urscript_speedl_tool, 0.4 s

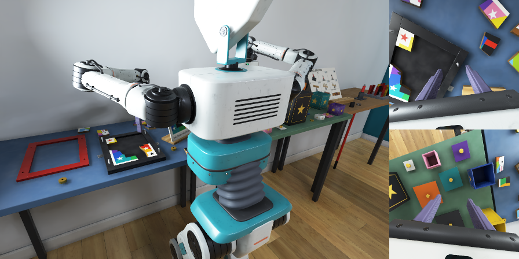R 287 294 1200, 0 100 0, -100 0 -5, 74. L -242 440 977, 1 100 -1, 43 0 90, 67. Base. Camera 1323, 1 42 91, 100 -3 0

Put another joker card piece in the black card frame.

speedl(in_tool([0.000, 0.000, 0.000, 0.00, 0.00, 0.00]), a=5) # right
rq_move(107) # right
speedl(in_tool([0.093, 0.204, 0.005, 0.01, 0.01, 0.87]), a=5) # left
rq_move(122) # left
set_base([0.000, 0.000, 0.000])
